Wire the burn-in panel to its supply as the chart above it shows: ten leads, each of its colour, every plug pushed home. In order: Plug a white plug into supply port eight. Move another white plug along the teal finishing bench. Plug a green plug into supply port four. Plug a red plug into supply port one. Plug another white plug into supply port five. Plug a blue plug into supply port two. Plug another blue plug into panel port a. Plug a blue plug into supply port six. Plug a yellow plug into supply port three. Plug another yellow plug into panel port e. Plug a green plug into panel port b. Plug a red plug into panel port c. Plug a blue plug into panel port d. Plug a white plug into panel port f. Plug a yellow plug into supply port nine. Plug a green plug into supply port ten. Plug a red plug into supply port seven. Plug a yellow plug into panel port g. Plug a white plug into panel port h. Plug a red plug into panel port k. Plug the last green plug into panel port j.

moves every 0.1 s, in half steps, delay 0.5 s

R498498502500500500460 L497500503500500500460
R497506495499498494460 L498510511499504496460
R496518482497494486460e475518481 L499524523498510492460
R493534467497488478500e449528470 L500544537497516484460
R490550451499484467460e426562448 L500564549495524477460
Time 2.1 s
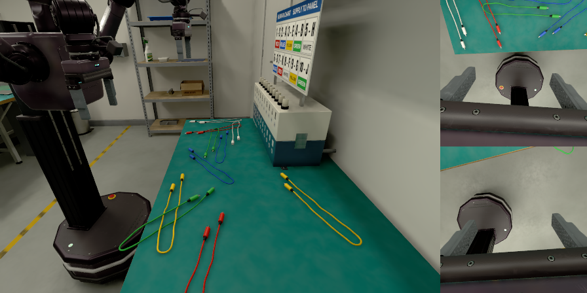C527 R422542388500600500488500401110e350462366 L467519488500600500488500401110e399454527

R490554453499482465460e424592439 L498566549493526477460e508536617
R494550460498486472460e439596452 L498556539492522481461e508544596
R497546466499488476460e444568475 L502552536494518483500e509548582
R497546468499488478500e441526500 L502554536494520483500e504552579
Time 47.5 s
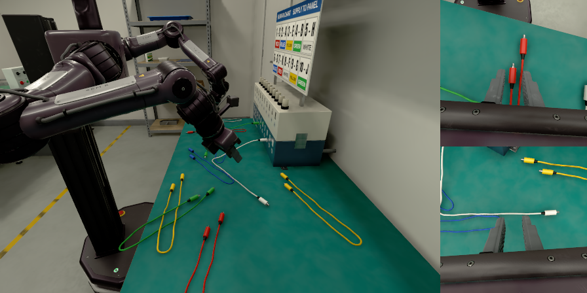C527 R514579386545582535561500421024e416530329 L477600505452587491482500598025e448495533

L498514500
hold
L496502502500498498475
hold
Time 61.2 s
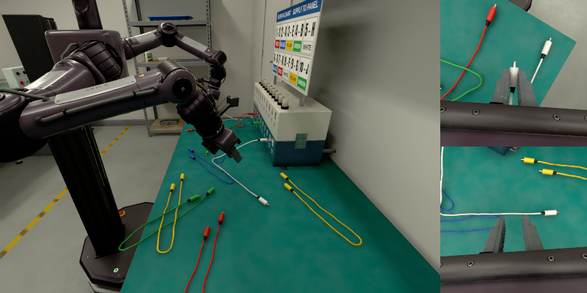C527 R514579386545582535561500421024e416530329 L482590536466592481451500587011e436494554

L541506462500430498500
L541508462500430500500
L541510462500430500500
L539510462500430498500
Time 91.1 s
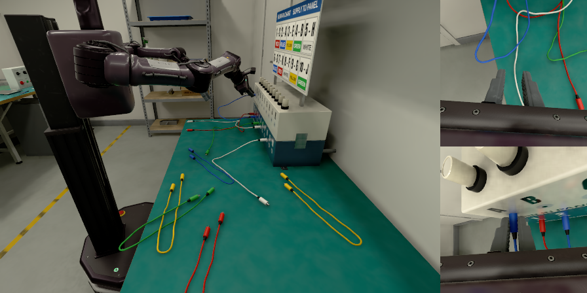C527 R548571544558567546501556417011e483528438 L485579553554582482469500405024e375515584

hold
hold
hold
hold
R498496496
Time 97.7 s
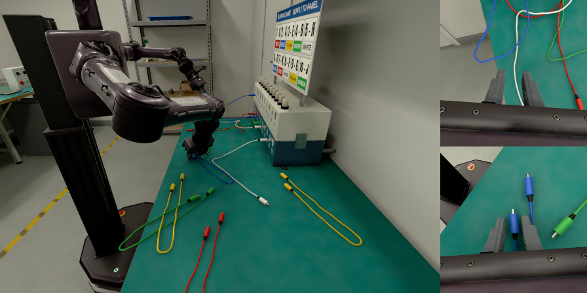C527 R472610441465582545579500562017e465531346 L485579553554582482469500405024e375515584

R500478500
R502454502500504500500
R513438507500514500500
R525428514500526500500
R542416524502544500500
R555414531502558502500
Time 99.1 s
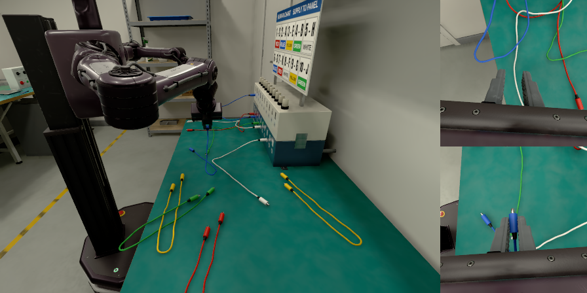C527 R493580454504581558600500493011e464523344 L485579553554582482469500405024e375515584

R562524544500574498500e567528618
R562526544500574498500e563518633
R561528547500574498500e556496649
R560528545500572498500e543482655
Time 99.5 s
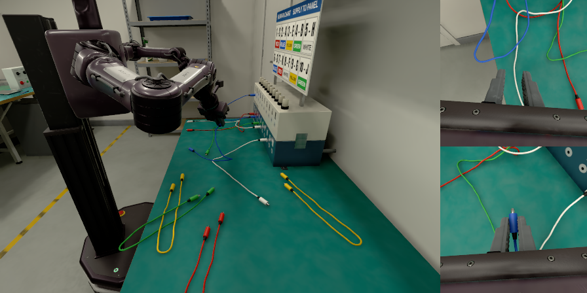C527 R507583464535580548581500441011e475531357 L485579553554582482469500405024e375515584

R560526535498560496500e523484634
R557528525498546498500e508492602
R555528513500528498500e500498560
R553524503500512500500e498502524
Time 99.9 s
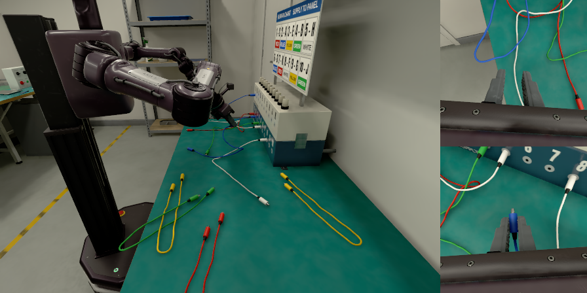C527 R519588473554580527544501410011e485535376 L485579553554582482469500405024e375515584

R546522496500504500500e499502508
R538520496
R524512498
hold
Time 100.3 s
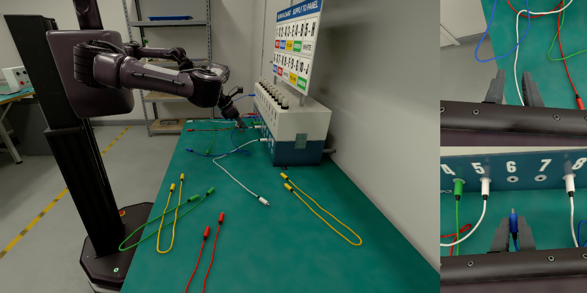C527 R534595482561579502503500400011e491532407 L485579553554582482469500405024e375515584

hold
hold
hold
hold
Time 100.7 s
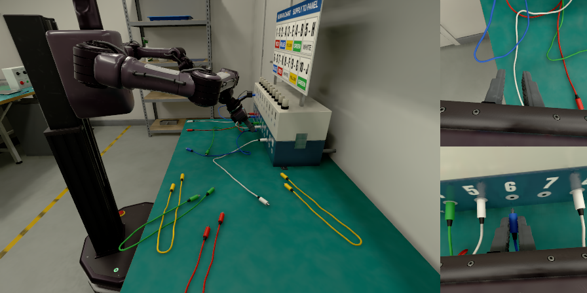C527 R542599482561579500500500400011e491532407 L485579553554582482469500405024e375515584

R498498496
hold
R498500496
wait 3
R504496500500500502500
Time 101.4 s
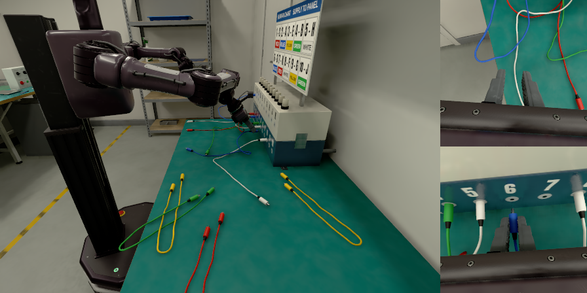C527 R543599482561579501501500400011e491532407 L485579553554582482469500405024e375515584

R510494499500500504500
R514496499500500504500
R514498497
R516498497
R516496498
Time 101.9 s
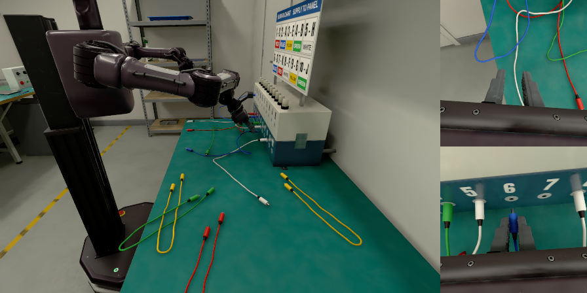C527 R542599481561579501501500400011e491532407 L485579553554582482469500405024e375515584

R516498498
R518498498
R520496498
R520496498
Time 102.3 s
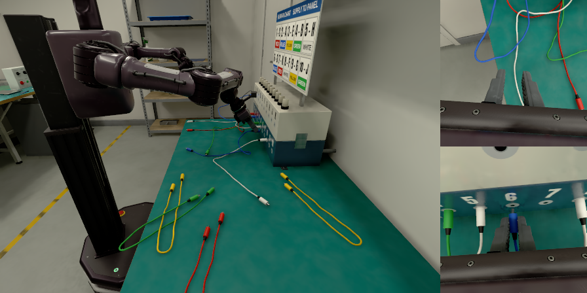C527 R546599482559580500501500400011e491531408 L485579553554582482469500405024e375515584

R518498498
hold
R502498498
R494498497
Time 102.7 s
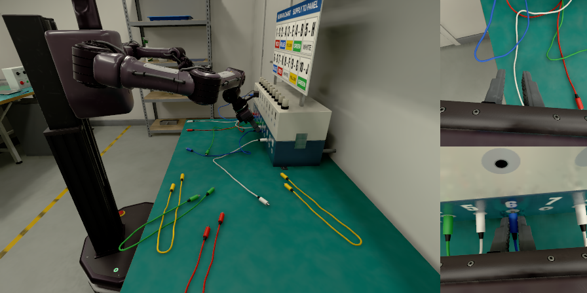C527 R548599482558581500501499400011e491531409 L485579553555582482469500405024e375515584

hold
R494498497
hold
hold
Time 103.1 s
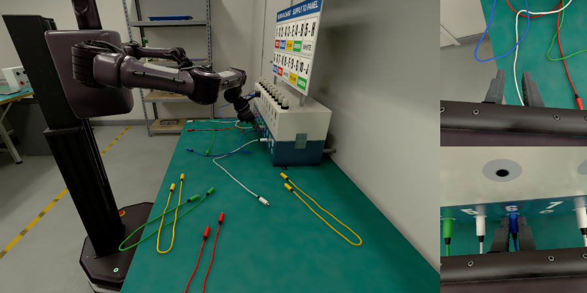C527 R549599482558581500501499400011e491531409 L485579553555582482469500405024e375515584

R494498499500500500512
hold
hold
hold
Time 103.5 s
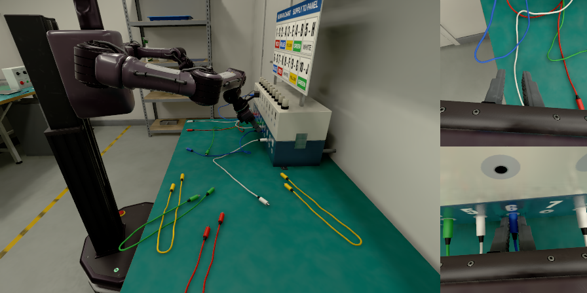C527 R549599482560580501501500400011e491531408 L485579553554582482469500405024e375515584

hold
hold
hold
hold
hold
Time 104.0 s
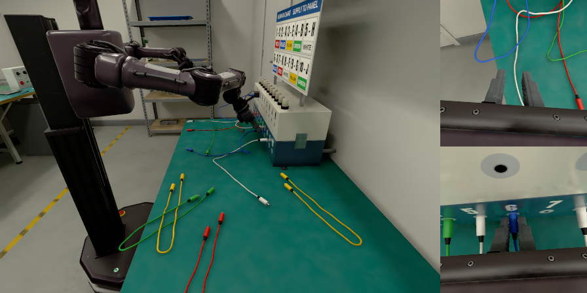C527 R548599482560580501501500400014e491532408 L485579553554582482469500405024e375515584

R480488496
R457478496
R441472490500496500500e501494490
R430470481500492500500e504486476
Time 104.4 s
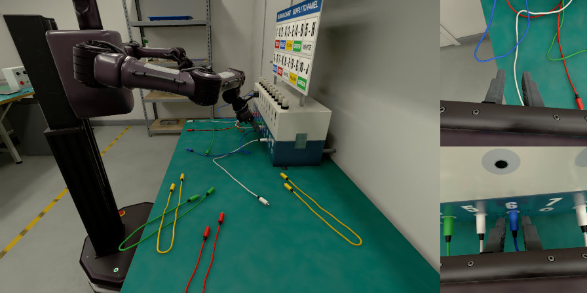C527 R548599482560580501501500400023e491532408 L485579553555582482469500405024e375515584

R428474463500482500500e505474445
R428482440498472500500e504460411
R426490419498464502500e489468379
R425494409500458504500e466482351
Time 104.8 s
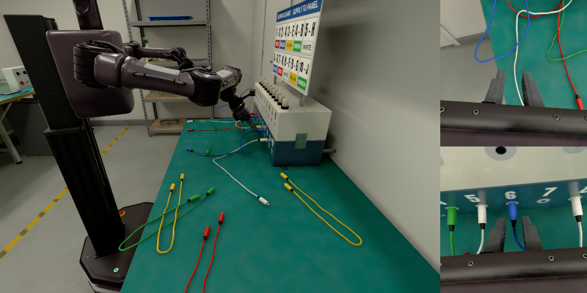C527 R542596481560580501502500400023e491532407 L485579553554582482469500405024e375515584

R425498405500454502500e438498337
R425500405500454502500
R425500405500454502500
R423500407500452502500
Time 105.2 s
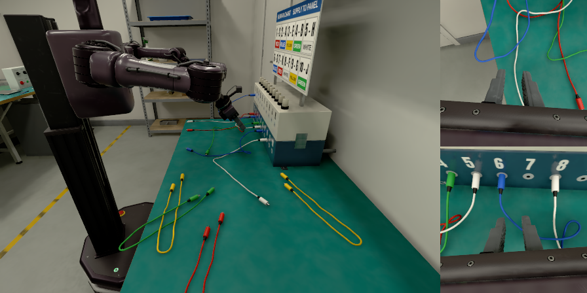C527 R526591472559580511518500402023e492526394 L485579553554582482469500405024e375515584

R423502407500452500500
R425502407500452500500
R425504409500454500500
R425506409500454500500
